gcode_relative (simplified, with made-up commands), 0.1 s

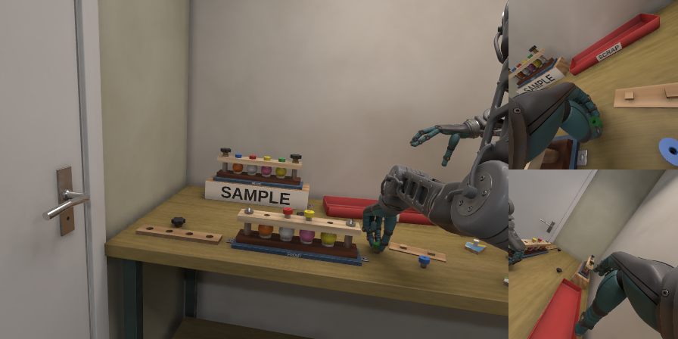R 355 -261 1097, 38 32 -87, 67 55 50, 96, tips 15 -12 123, 21 106 124, 4 106 125, -13 107 122. L 316 110 887, 0 -1 -100, -83 56 0, 16, tips 15 -30 124, 24 -61 125, 6 -61 125, -10 -40 60. Base. Camera -74 962 1263, 70 -68 -22, -68 -73 6

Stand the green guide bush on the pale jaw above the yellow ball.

T2 G91 G1 X0.6 Y1.3 Z12.7 A0.0 B0.0 C0.0 S1.6
